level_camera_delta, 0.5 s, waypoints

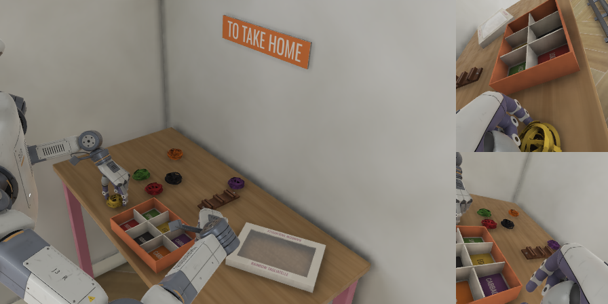R -55 777 858, -27 91 32, 9 -31 95, 5, tips 15 32 125, 15 62 125, 7 43 74, -10 40 66, -22 39 59. L -360 890 1154, -3 100 -6, -90 0 43, 40, tips 15 -9 124, 15 -84 125, 6 -44 68, -9 -40 60, -21 -40 54. Base. Camera 905, 2 51 86, 100 -3 0

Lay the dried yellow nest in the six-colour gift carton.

R500500500500500500499t500500500i499500500m500500500r500500500l500500500 L527441481501494499485t500494500i500506500m500500498r499499499l500500500 B500500500
